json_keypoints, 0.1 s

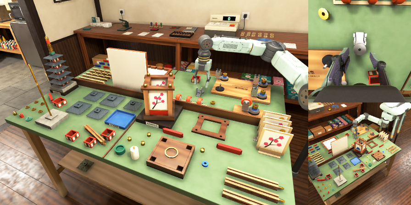R 715 -238 66, 0 0 -100, 99 -11 0, 57. Base. Camera 615 829 642, 30 -77 -56, -94 -33 -5
{"arm": {"points": [714.6, -238.0, 185.7, 676.4, -233.9, 65.6, 753.1, -242.5, 65.7]}, "base": [0.0, 0.0, 0.000]}

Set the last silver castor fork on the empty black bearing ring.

{"arm": {"points": [714.2, -237.2, 153.7, 676.3, -233.0, 33.7, 752.2, -241.6, 33.7]}, "base": [0.1, -0.1, 0.000]}
